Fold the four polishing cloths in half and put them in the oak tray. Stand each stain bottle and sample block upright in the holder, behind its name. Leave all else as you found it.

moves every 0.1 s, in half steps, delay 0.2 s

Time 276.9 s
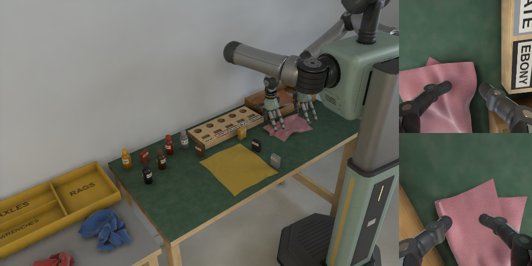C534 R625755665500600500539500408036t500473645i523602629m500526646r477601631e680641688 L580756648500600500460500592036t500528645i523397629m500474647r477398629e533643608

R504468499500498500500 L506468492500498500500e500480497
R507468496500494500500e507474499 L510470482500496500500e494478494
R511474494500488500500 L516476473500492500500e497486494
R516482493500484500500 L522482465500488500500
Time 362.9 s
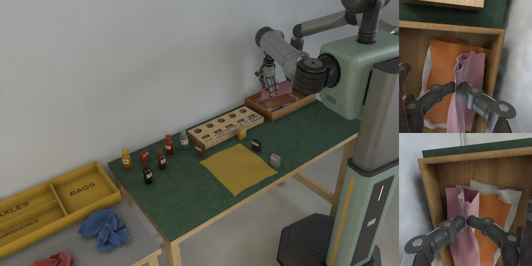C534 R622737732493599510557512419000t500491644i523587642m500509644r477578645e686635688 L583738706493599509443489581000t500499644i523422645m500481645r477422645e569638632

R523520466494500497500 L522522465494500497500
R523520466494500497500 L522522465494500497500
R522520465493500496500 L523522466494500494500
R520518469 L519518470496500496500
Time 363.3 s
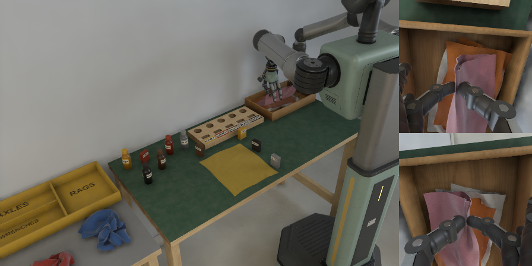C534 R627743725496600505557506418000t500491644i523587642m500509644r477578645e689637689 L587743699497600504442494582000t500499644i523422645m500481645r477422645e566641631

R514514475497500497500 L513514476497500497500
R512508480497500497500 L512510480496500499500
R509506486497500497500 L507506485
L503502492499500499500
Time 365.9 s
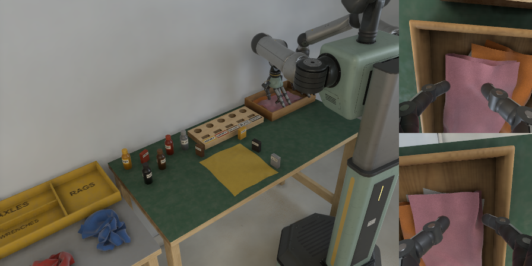C534 R633748717500600500557500418042t500469645i523601630m500529646r477603629e692639690 L593749692500600499442501582041t500530645i523398629m500472646r477397629e564644631

Ri500501499
hold
hold
R499488493 L499490496
R496476487 L496480493
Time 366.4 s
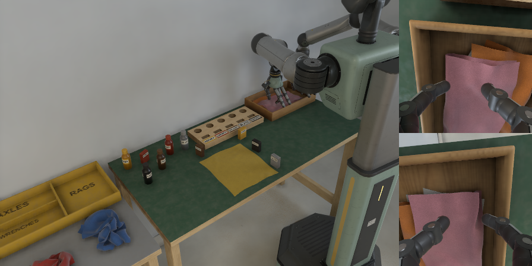C534 R633748717500600500557500418042t500469645i523603629m500529646r477603629e692639690 L593749692500600499442501582041t500530645i523398629m500472646r477397629e564644631

R493464482 L490468490
R489458472500502500500e500474497 L485462484500504500500
R478464455500510500500e490478496 L476466476500510500500
R468474436500520500500 L465476467500516500500
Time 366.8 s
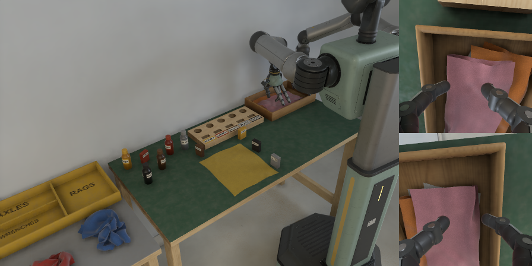C534 R632743715500600500557500418042t500469645i523603629m500529646r477603629e693637690 L592744691500600500443500582041t500530645i523398629m500472646r477397629e563641630

R460488422500526500500 L452488460500522500500
R454498413500530500500 L445498456500528500500e454480470
R454502410499532499500 L442502453500530500500
R451502408497534500500 L441502451500532500500
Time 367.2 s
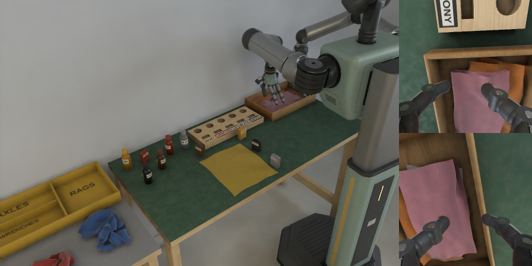C534 R625739701500600501544501410043t500469645i523603629m500529646r477603629e691634689 L583740684500600500455500589041t500530645i523398629m500472646r477397629e553636624

R453502409499534501500 L444502451500532500500
R454504410500532500500 L445502453500530500500
R456502409500532500500e444512485 L442502453500532500500
R456502409499532501500 L445502453499532499500
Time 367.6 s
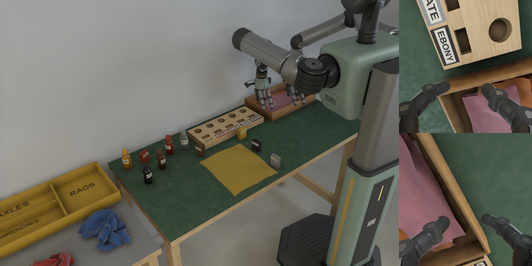C534 R614740681500600501520500402043t500469645i523603629m500529646r477603629e682637688 L570741674500600500478500597041t500530645i523398629m500472646r477397629e543632616

R456502412499532501500 L447500454500530500500
R457502413499532501500e432498471 L448502456500528500500
R464502426500528500500e438490471 L455502460499524501500e469510466
R471500442500522500500e456504478 L464500469500520500500
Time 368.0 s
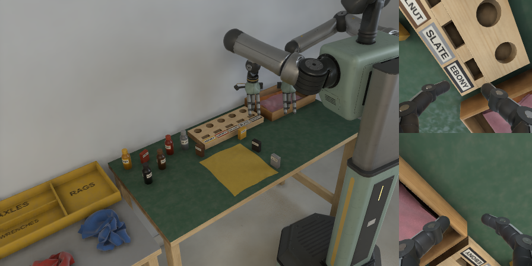C534 R604741662500600500495500400043t500469645i523603629m500529646r477603629e670641684 L558742664500600501501499600041t500530645i523398629m500472646r477397629e533629606

R479502456497516500500e472512486 L475502477500516500500
R488500470497512500500 L483498486500512500500
R496498484 L494498491
hold
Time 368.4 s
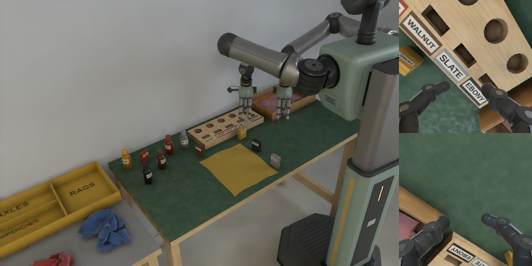C534 R597741650500600500480500402043t500469645i523603629m500529646r477603629e659640679 L550742658500600501516499599041t500530645i523398629m500472646r477397629e527630599

hold
L501498499
hold
hold
L504496501
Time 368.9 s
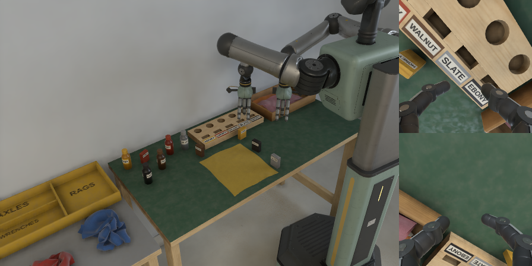C534 R597741649500600500478500402043t500469645i523603629m500529646r477603629e657641678 L549742657501600501517499599041t500530645i523398629m500472646r477397629e526630597

R506500500
L504498501
hold
R503498500
hold
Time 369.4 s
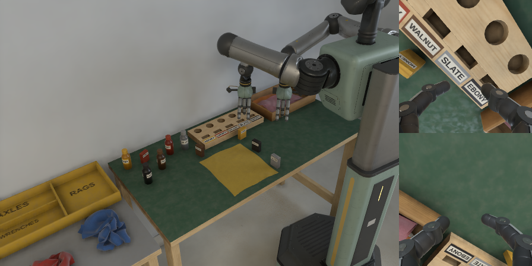C534 R597741649500600500478500402043t500469645i523603629m500529646r477603629e658641678 L549742658501600501517499599041t500530645i523398629m500472646r477397629e526630598

B500500503
B500500511
B500500522
B500500534
B500500545
